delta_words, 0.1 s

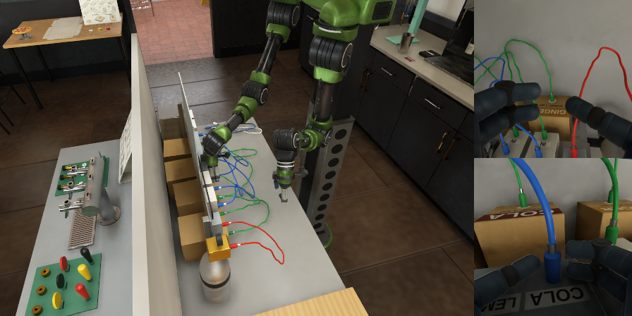R -131 993 987, -1 99 -15, 31 -14 -94, 23, tips 0 -20 129, 12 19 131, -12 20 131. L 148 878 791, -4 98 18, 6 18 -98, 23, tips 0 20 130, 12 -19 130, -12 -19 131. Base. Camera 1229, -1 66 75, 100 2 0

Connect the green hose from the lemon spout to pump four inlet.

R up 1 open 1t500500500i500500500m500500500 L right 0 close 1t500500500i500500500m500500500
